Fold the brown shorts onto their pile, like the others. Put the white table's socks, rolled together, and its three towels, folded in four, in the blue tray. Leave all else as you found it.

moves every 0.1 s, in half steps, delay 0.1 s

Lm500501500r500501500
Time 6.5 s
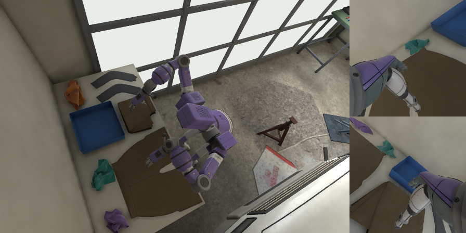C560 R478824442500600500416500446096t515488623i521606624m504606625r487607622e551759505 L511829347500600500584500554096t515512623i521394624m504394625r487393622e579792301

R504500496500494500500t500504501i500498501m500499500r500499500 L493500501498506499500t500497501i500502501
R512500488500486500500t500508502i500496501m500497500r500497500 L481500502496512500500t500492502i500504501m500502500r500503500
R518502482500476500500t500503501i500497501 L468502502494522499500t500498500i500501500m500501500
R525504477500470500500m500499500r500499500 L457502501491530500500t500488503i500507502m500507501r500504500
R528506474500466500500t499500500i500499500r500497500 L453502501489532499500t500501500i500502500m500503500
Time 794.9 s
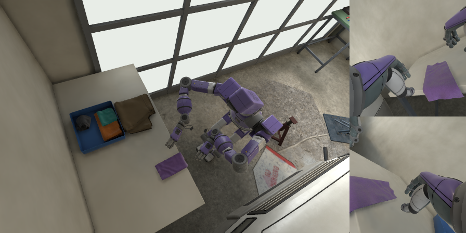C560 R542840376460581457467443425030t515524625i521569626m504570625r487570622e570805491 L590840356460582459547557567031t515476624i521430625m504430625r487430622e641781330

B500515486
B500513488
B500510491
B500508493
B500505495
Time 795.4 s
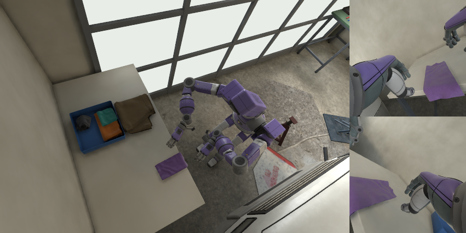C560 R543840377458581458464443426030t515524625i521569626m504570625r487570622e576805490 L590840355459582460550557565031t515476624i521430625m504430625r487430622e641781327

B500503497
hold
hold
hold
R517500502496502500500t500499500i500501500m500501500r500501500 L503500499498504504500i500499500
R535502502492504503500 L505502498496510507500t500501500m500499500r500499500
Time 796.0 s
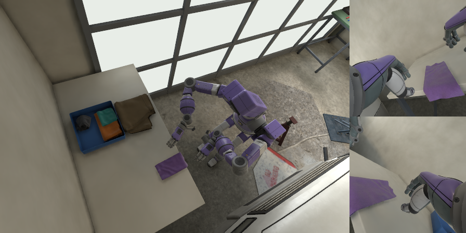C560 R543840377458581459464443426030t515524625i521569626m504570625r487570622e576805490 L590840355458582460550557565031t515476624i521430625m504430625r487430622e640781327

R554504504487508503500m500501500 L510502498495514511500
R563504504483510503500t500498500i500501500m500501500r500501500 L510502498494518513500t500502500i500499500m500498500r500498500
R567504504480510504500 L511504496493520514500m500499500
R569504505479510505500i500502500m500501500r500502500e522544500 L511506496494520517500i500498500m500499500
R570506503479512505500m500501500 L511506496494520517500m500499500e518518482
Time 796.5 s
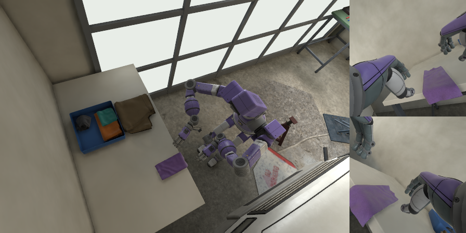C560 R558841378453573451460433438034t515522625i521571626m504571625r487572622e582815492 L592841355444574464553566554034t515478624i521429625m504428625r487428622e643781324

R570508503479512505500t500498500m500502500 L510508498491522518500t500501500m500498500r500499500e524526474
R568510502478512505500 L510510498491524518500i500499500e528530474
R562510501478512505500i500501500r500501500 L508510497490526520500t500502501i500499500r500498500e529526477
R555514501478514505500m500501500 L506512496490526520500m500499500e532528476
R549514500477514506500t501498500i500502500m500502500r500502500 L506512496492526521500t500502500i500498500m500499500r500498500e532524476
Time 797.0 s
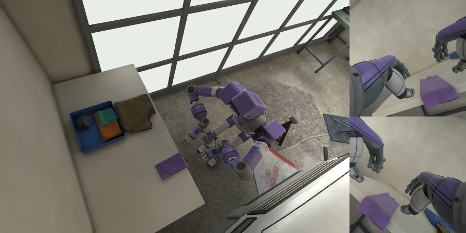C560 R573842379445562444458422455037t514520625i521573626m504573625r487573622e588827490 L594842354428563471551577539037t515479624i521427625m504427625r487426622e648787319

R539514497477514506500 L506514496492526521500m500499500e537528476
R530514497475514505500t500498500 L505514498492526521500m500499500e545534473
R521516495477510511500i500502500m500501500r500502500 L504516497488522523500t501502500i500499500m500498500r500499500e541544480
R512520495480504517500t500498500m500502500 L503518499488514525500t501502500i500498500m500497500r500498500e528550494
R507526495483500525500t500498500i500502500m500502500r500502500 L499526502487508527500t500503500i500498500r500498500e518562504
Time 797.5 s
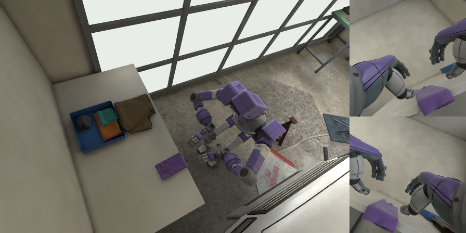C560 R583845378434544439460411479042t515518625i521576626m504576625r487576622e599841483 L594845354411543485540589520042t515482624i521425626m504424626r487424622e659798313

R505534494484498528500 L498534504488506530500i500498500m500498500r500498500e513572513
R504540493486498529500t500497500i500503500m500502500r500503500 L498540504487504531500t500503500i500497500m500498500r500497500e512576521
R504546493485498530500t500498500i500502500r500502500 L498544504487504531500e513580529
R501552494485498530500t500497500i500503500m500503500r500503500 L496552503487502531500t500503500i500497500m500498500r500497500e514580536
R498558495485496530500m500502500 L496558504487502531500m500498500e512584544
